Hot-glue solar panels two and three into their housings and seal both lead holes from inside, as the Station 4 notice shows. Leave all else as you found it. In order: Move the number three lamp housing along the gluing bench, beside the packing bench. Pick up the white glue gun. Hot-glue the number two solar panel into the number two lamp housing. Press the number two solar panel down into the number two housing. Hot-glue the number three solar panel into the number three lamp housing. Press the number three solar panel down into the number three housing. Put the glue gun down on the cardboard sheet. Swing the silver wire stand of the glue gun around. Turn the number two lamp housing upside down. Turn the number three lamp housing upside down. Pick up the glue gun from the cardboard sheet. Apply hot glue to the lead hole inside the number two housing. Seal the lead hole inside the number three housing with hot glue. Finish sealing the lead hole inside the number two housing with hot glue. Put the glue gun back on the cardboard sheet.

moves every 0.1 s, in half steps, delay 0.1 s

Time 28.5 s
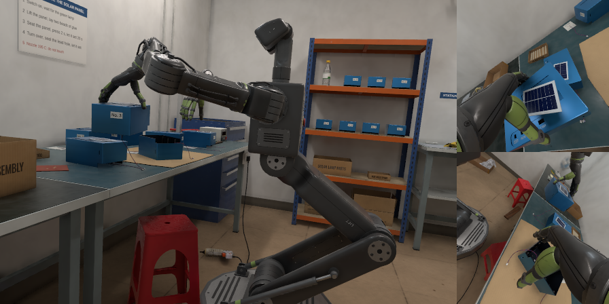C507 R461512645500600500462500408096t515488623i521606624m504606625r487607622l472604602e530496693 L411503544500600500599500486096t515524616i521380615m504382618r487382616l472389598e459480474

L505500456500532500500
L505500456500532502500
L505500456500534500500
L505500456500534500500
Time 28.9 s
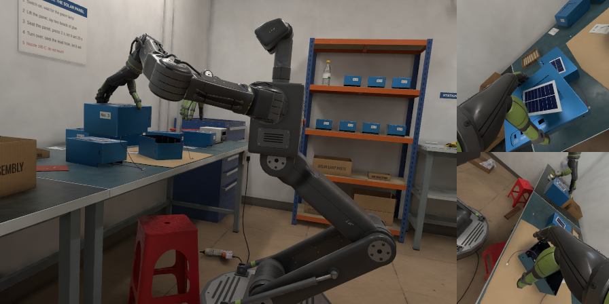C507 R461512645500600500462500408096t515488623i521606624m504606625r487607622l472604602e530496693 L412504535499600500593501463096t515524616i521380615m504382618r487382616l472389598e465484464

L505498458500532500500e529510463
L505498458500532500500e528508467
L505498458500532500500e525510472
L505500456500532500500e522510477
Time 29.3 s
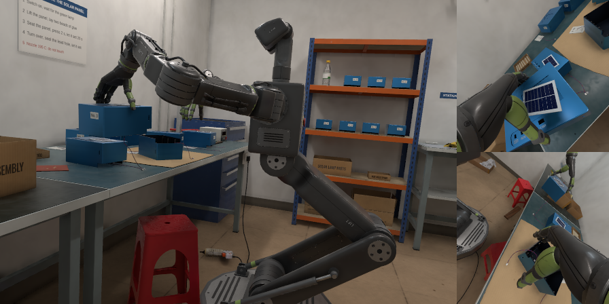C507 R461512645500600500462500408096t515488623i521606624m504606625r487607622l472604602e530496693 L412504527500600500583500444096t515524616i521380615m504382618r487382616l472389598e471487456

L505500456500534500500
L505502456500534500500
L504504460500532500500
L504512460500532500500
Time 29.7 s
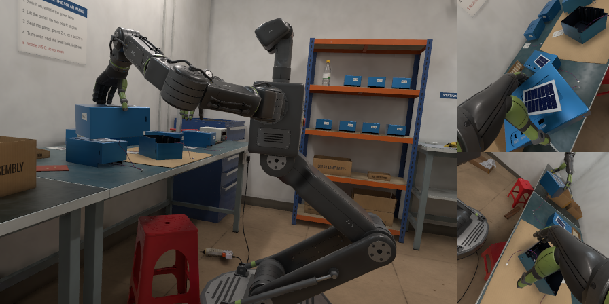C507 R461512645500600500462500408096t515488623i521606624m504606625r487607622l472604602e530496693 L413505517500600501564501423096t515524616i521380615m504382618r487382616l472389598e476489451

L504524462498534500500
L503542467498534500500
L503558475500534500500
L502572481500532500500
